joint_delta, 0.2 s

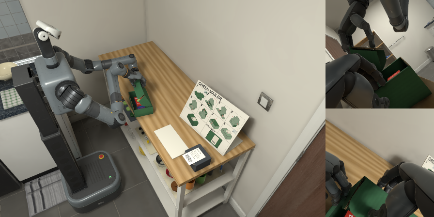R joints 36 18 -54 112 -3 -103 72, 531 3 1036, 12 -3 -99, 97 -20 13, 39, tips 17 19 123, 26 75 124, 6 74 124, -15 74 121. L joints 34 25 -15 64 108 -90 -88, 553 84 932, -11 -63 -77, 15 75 -64, 24, tips 16 -27 123, 25 -66 125, 6 -69 125, -13 -41 67. Torso joints 745. Base. Camera 48 -1223 2113, 34 62 -71, 87 -48 0

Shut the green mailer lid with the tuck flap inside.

R495504493501489508505501t499498501i500500500m500500501r500500500 L508489502464503491482496t499500500i500500500m500507499r500500500 B500500500
